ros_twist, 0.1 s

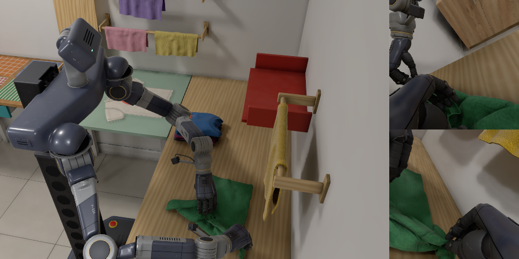R 618 -212 862, 21 27 -94, 58 74 34, 0, tips 16 43 125, 22 55 126, 3 51 125, -13 47 121, -28 49 109. L 464 -78 865, 0 1 -100, -28 96 0, 40, tips 15 -19 124, 21 -75 125, 4 -74 125, -13 -75 122, -28 -77 109. Base. Camera 591 -945 1982, -13 75 -64, 99 17 0

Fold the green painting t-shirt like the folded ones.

right_twist: {linear: {x: 0.000, y: 0.000, z: 0.000}, angular: {x: 0.00, y: 0.00, z: 0.00}}
right_gripper: {position: 0.000}
right_thumb: {thumb_x: 0.000, thumb_y: 0.000, thumb_z: 0.000}
right_index: {index_x: 0.000, index_y: 0.000, index_z: 0.000}
right_middle: {middle_x: 0.000, middle_y: 0.000, middle_z: 0.000}
right_ring: {ring_x: 0.000, ring_y: 0.000, ring_z: 0.000}
right_little: {little_x: 0.000, little_y: 0.000, little_z: 0.000}
left_twist: {linear: {x: -0.036, y: 0.046, z: 0.038}, angular: {x: 0.00, y: 0.00, z: -0.17}}
left_gripper: {position: 0.040}
left_thumb: {thumb_x: 0.000, thumb_y: 0.000, thumb_z: 0.000}
left_index: {index_x: 0.000, index_y: 0.000, index_z: 0.000}
left_middle: {middle_x: 0.000, middle_y: 0.000, middle_z: 0.000}
left_ring: {ring_x: 0.000, ring_y: 0.000, ring_z: 0.000}
left_little: {little_x: 0.000, little_y: 0.000, little_z: 0.000}
cmd_vel: {linear: {x: 0.000, y: 0.000}, angular: {z: 0.00}}
